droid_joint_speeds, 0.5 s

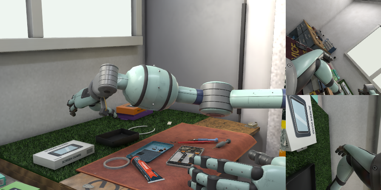R joints 78 43 -58 59 12 -88 10, 673 -581 87, -29 -70 -66, 92 -40 2, 96, tips 15 -24 116, 21 118 117, 4 118 118, -13 119 115. L joints 37 37 -48 145 -6 -61 138, 464 14 158, 41 -91 -2, -91 -41 -9, 96, tips 15 12 123, 21 -106 124, 4 -106 125, -13 -107 122. Torso joints 157. Camera 643 459 344, -12 -98 -18, -99 12 -1

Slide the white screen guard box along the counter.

[0.14, -0.49, -0.10, -0.40, -0.08, -0.04, 0.12, 0.00, 0.000, 0.000, 0.000, 0.000, 0.000, 0.000, 0.000, 0.000, 0.000, 0.000, 0.000, 0.000, 0.01, 0.00, 0.00, 0.00, 0.01, -0.01, 0.00, 0.00, 0.000, 0.000, 0.000, 0.000, 0.000, 0.000, 0.000, 0.000, 0.000, 0.000, 0.000, 0.000, -0.002]
